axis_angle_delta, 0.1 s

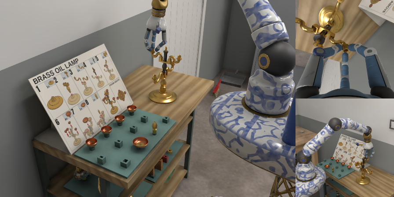R 612 -116 240, 11 2 -99, 98 14 11, 18, tips 0 -16 147, 15 10 147, -15 10 147. Base. Camera -131 945 712, 51 -70 -49, -80 -59 1

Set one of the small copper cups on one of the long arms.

position: -0.1 0.3 1.8; rotation: -0.50 -0.86 0.00 2.3; gripper: 4.6; thumb: 0.0 -1.6 0.0; index: 1.4 0.7 0.0; middle: -1.4 0.7 0.0
base: 0.0 0.0 0.0
